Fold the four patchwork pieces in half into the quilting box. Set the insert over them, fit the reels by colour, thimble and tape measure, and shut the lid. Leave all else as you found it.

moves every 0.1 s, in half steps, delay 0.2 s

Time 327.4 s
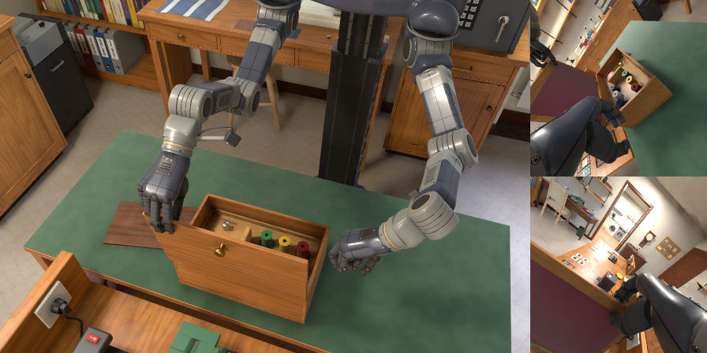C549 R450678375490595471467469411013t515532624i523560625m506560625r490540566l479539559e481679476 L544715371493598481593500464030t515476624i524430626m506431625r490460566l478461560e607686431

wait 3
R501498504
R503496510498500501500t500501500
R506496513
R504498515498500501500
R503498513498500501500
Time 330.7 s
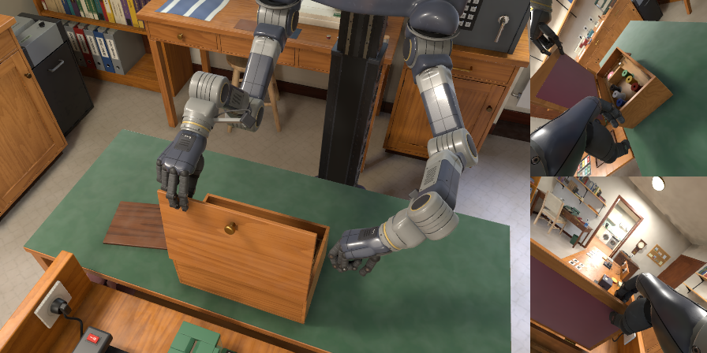C549 R456677389485591461469458415013t515533624i523561625m506561626r490540566l478539560e483698484 L544715371493598481593500464030t515476624i524430626m506431625r490460566l478461560e607686431

R502498512497500500500t500498500i500501500m500502500
R506500521496500501500
R507502525494500502500i500501500
R507504525494500502500
R508506527494500502500
R510506528494500502500
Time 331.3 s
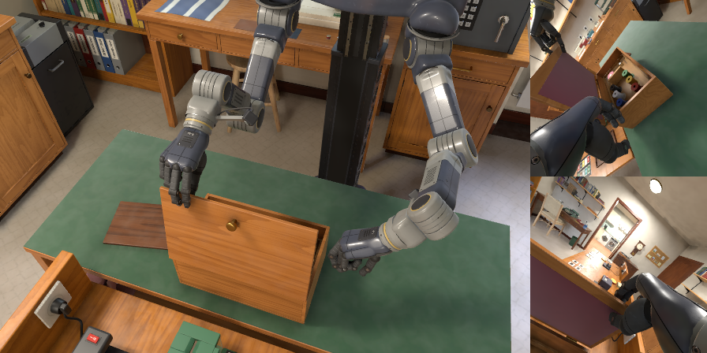C549 R457678393484589458469455416016t515531624i524562625m506563626r490540566l478539560e484703487 L544715371493598481593500464030t515476624i524430626m506431625r490460566l478461560e607686431

R511508530494500502500
R510510533494500502500
R510512533492500503500
R510512533491500502500
R512514534491500502500
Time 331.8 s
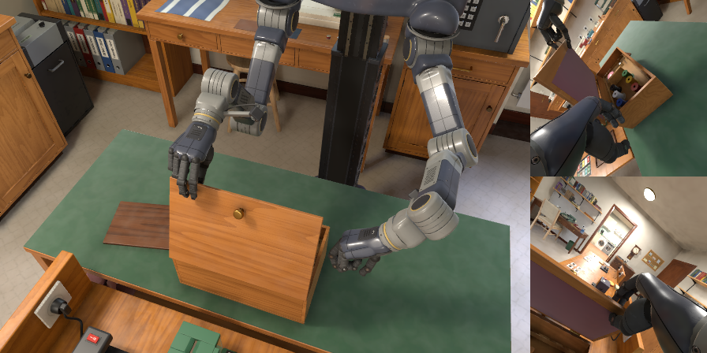C549 R459680400482586452470449419017t515531624i524562625m506563626r490540566l478539560e486712493 L544715371493598481593500464030t515476624i524430626m506431625r490460566l478461560e607686431

R512516534492500503500
R512518534494500502500
R512518534494500502500
R512520534494500502500
R513524533494500502500
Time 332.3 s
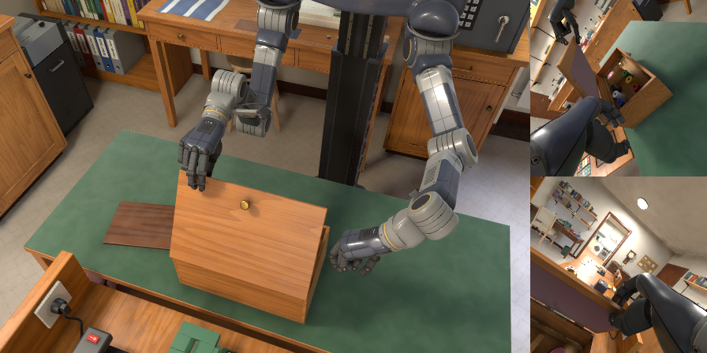C549 R462685408480582446472443423017t515530624i524562625m506563626r490540566l478539560e490721502 L544715371493598481593500464030t515476624i524430626m506431625r490460566l478461560e607686431

R512524531494500502500
R512524531494500502500
R511526530494500502500t500502500
R510528528494500502500
R510528528496500501500
